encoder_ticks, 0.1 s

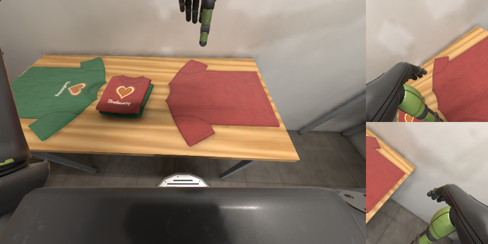R joints 37 109 4 95 109 -93 6, 319 -497 301, 0 0 -100, 100 0 0, 96, tips 15 -12 123, 21 106 124, 4 106 125, -13 107 122, -28 104 102. L joints 127 10 -82 90 -90 98 -100, 423 -45 284, 0 0 -100, -100 0 0, 96, tips 15 12 123, 21 -106 124, 4 -106 125, -13 -107 122, -28 -104 102. Torso joints 272. Base. Head 0 58. Camera 89 -4 407, 53 0 -85, 0 -100 0
2472,3285,2097,3125,3289,991,2114,96,15,-12,123,21,106,124,4,106,125,-13,107,122,-28,104,102,3495,2164,1120,3077,1027,3168,915,96,15,12,123,21,-106,124,4,-106,125,-13,-107,122,-28,-104,102,272,0,0,2048,2048,2708

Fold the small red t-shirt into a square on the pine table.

2471,3287,2099,3126,3290,991,2115,96,15,-12,123,21,106,124,4,106,125,-13,107,122,-28,104,102,3494,2166,1121,3079,1027,3168,915,96,15,12,123,21,-106,124,4,-106,125,-13,-107,122,-28,-104,102,272,2,-44,2038,2048,2708
